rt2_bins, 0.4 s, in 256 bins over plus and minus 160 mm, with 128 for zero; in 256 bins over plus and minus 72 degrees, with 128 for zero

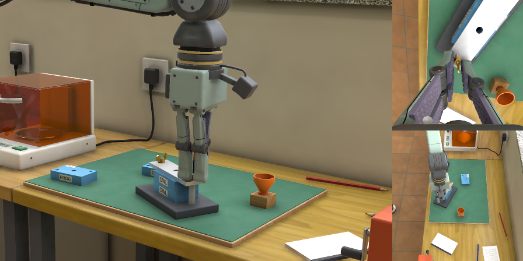R 668 -85 81, 0 0 -100, 93 37 0, 10. Camera 52 -766 346, 65 72 -22, 75 -66 3

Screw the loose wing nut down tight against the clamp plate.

0 125 128 128 128 128 67 240
